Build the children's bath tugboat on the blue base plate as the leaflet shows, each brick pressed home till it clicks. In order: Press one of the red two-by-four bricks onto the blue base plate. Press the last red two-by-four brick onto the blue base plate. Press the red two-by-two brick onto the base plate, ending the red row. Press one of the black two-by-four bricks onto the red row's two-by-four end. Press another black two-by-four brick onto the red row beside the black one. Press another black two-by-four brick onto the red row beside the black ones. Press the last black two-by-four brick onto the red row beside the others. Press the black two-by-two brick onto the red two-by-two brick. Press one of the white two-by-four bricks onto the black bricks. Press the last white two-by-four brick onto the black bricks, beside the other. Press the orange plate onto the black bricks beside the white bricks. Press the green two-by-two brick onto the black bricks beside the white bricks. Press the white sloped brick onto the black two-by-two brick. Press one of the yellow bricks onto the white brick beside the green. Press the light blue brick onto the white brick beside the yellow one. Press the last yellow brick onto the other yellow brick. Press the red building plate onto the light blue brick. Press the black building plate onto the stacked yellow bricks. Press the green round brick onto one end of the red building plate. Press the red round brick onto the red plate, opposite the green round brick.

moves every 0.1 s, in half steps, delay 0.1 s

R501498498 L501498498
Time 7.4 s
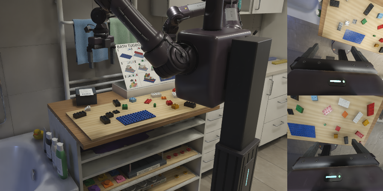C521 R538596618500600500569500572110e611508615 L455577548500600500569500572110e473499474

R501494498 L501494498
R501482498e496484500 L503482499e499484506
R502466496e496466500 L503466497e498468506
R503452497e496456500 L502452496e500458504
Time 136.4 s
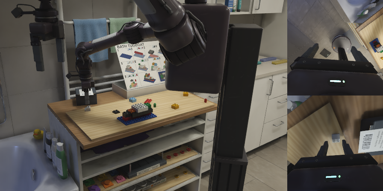C521 R424642597500600499479501598047e491543579 L430553453500600500522500598110e484475398

R506498501
hold
hold
hold
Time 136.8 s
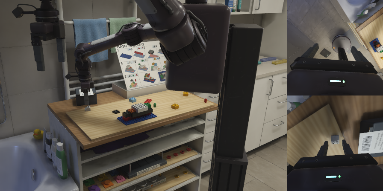C521 R423643598500600500479500598047e490544578 L430553453500600500522500598110e484475398

hold
R508498497
R511496496
R511496496
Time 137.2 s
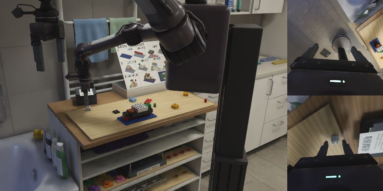C521 R423643597500600500479500598047e490544578 L430553453500600500522500598110e484475398

hold
hold
R505500498
R505516498
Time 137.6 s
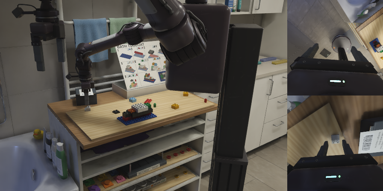C521 R424642597500600500479500598047e491544579 L430553453500600500522500598110e484475398

R506530496
R506536496
R505534498
R507520499
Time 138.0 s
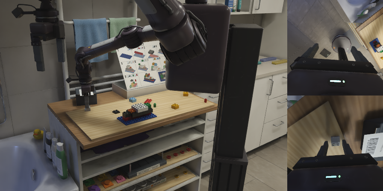C521 R424648597500600500479500598047e489548574 L430553453500600500522500598110e484475399

hold
hold
hold
hold
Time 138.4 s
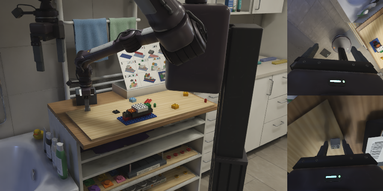C521 R424651597500600500479500598047e488551571 L430553453500600500522500598110e484475398

hold
hold
hold
R509494495500502500460
R508494497500502500460
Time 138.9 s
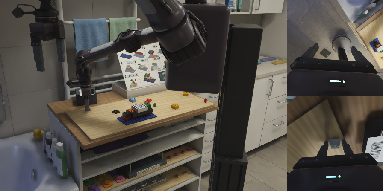C521 R424651598500600500479500598047e488551571 L430553453500600500522500598110e484475398

R510496498500500500460
R509498495500498500460
R508496497500500500469
hold
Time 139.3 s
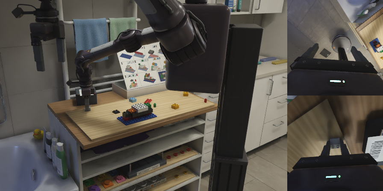C521 R424651597500600500479500598031e488551571 L430553453500600500522500598110e484475398

R508488497
R509474495
R521460492500498500500
R537454481500494500500
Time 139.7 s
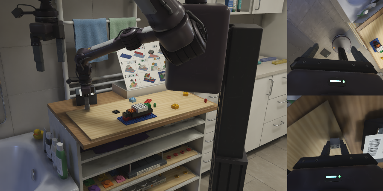C521 R424648597500600500480500598031e489549574 L430553453500600500522500598110e484475398

R545450476499490502500
R561454465500488500500
R577458453498484499500
R585464445498482499500
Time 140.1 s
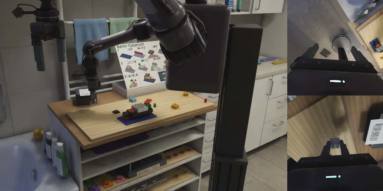C521 R435638591500600501472499596031e502541593 L430553453500600500522500598110e484475398

R589472445498482499500
R592478444499482497500
R592482444499482497500e547486527
R592486444500482500500
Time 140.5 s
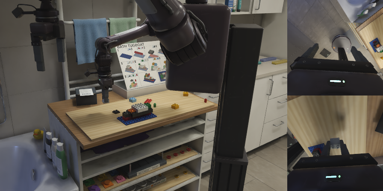C521 R454632580500600500460500591031e518538604 L430553453500600500522500598110e484475399

R592488444498482499500
R588494447499484497500
R582500450499484497500
R560508463500488500500
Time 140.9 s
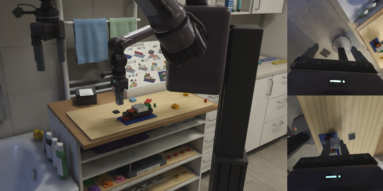C521 R473630568500600500448500586031e529536608 L430553453500600500522500598110e484476399

R536514476500494500500
R518512488
hold
hold
